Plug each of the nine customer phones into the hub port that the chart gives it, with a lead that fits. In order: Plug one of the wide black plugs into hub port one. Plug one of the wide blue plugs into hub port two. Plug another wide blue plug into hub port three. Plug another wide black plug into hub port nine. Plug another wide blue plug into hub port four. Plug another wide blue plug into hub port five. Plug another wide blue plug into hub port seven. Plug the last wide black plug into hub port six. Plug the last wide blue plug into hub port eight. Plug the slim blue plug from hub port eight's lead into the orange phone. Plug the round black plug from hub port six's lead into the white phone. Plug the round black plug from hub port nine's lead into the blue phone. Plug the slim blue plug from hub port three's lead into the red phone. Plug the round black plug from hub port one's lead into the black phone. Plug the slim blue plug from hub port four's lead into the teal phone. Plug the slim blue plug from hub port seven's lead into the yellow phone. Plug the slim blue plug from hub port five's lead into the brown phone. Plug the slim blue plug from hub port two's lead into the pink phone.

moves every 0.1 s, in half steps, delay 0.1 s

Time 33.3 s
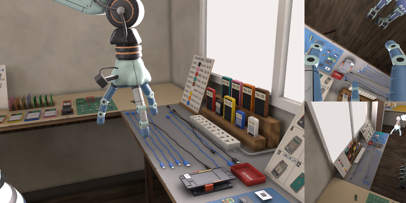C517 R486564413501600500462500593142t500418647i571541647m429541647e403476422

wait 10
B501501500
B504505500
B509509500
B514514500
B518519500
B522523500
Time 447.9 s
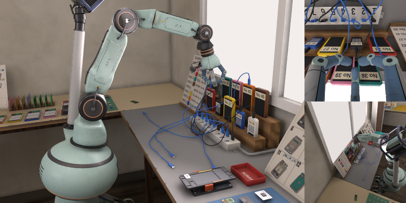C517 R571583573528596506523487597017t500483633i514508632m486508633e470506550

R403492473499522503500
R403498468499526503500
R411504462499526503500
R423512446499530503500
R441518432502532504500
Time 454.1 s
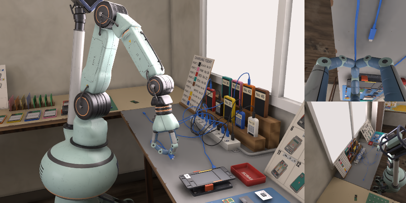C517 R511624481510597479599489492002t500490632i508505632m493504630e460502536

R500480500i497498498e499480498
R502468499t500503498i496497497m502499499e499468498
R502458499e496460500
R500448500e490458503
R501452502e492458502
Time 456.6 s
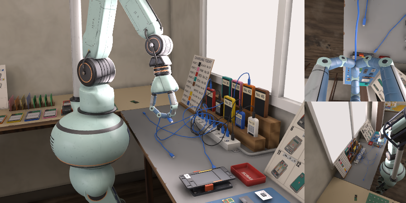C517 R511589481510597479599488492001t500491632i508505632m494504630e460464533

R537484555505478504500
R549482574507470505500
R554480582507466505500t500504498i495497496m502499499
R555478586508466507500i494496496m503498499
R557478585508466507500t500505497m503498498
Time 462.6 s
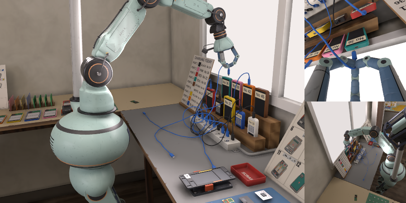C517 R592566590529596498554485583000t500493632i506504632m493504632e495483562

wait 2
R498502505
R496506509
R494506510
R494506510
R497506506
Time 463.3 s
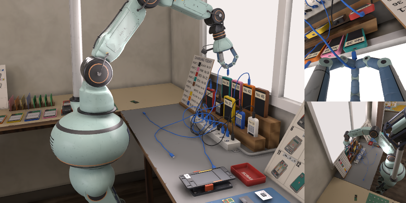C517 R591567592529596498554485583000t500493632i506504632m493504632e495483562

R499506503
R500506500
R500508500
R500508500
R500508500501500497500
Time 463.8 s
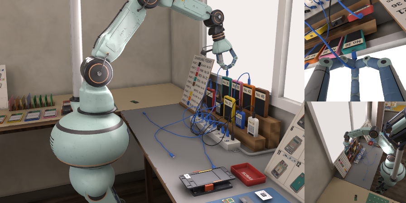C517 R590569592529596498554485583000t500493632i506504632m493504632e495483563

R500508496501500490500t500509494i489493490m511494491
R502508492505500484500t500510493i487491489m513493489
R503512494505500488500t500511492i485490487m515492488
R503516496t500513491i483489485m516490486
Rt500510493i486491489m513492489
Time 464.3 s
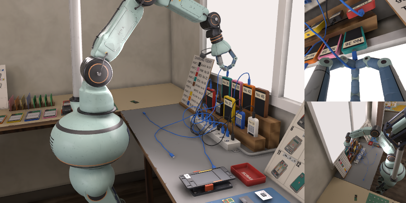C517 R591570592537593501552478583000t500493631i506504631m493504631e492481561

Rt500507495i490493492m510494493
Rt500505497i493495495m507496496
Rt500502499i496497498m503498498
hold
R499510498
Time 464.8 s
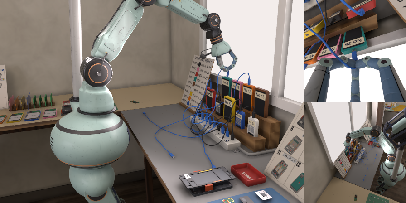C517 R591570591538593501552478583000t500493631i506504631m493504631e492481561

R496510497
R496514497
R501518497
R502522499t500503499i495496498m505497498
R503524501t500504498i495495497m506496497
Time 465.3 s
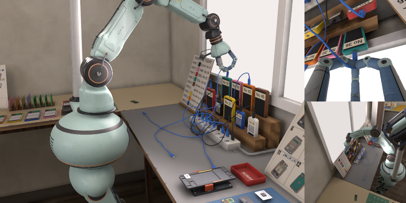C517 R591571591538592501552478583000t500493631i506505631m492505631e492480561

Ri494495497m507496497
R502518499t500505498i493495496m508495497
Rt500505497i493494495m508495496
Rt500506497i492494495m509495496
R502516499i491493494m510494495
R504508500
R505498502t500507496i491493493m510494494
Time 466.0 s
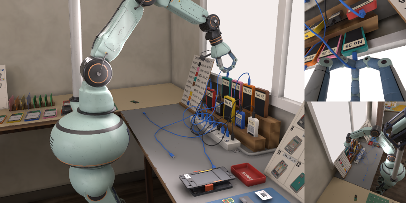C517 R591572591538592501552478583000t500493631i505505631m492505630e492481561

R505498502t500503497i495496495m506496496
Rt500496499i503500499m499501499
Rt500491501i508504501m494504501
Rt500491501i509505502m493505502
Rt500494501i508504502m493504502
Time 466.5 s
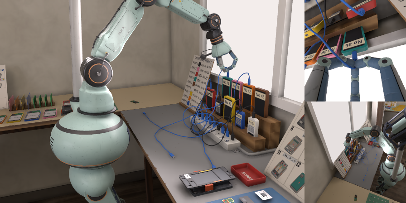C517 R591571591537593501552478583004t500489631i508505631m491505630e493481562

Ri503502501m497502501
Ri501500500
R500500500500498500500
R500494500500486500500
R500488500500474500500m500499500
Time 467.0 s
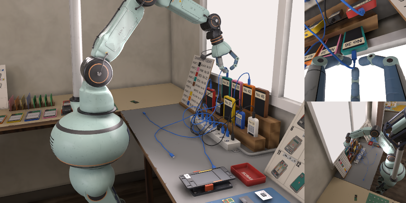C517 R591571592537593501552478583018t500483632i515508633m485509632e493481562

R500478500500466500500
R497470499500462500500
R495454498500460500500m500501501
R492444498501464502500
R493462499501478502500
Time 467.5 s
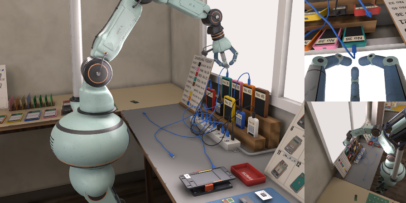C517 R591564592536592512523479595017t500483632i515508632m486508632e490478558

hold
hold
hold
hold
hold
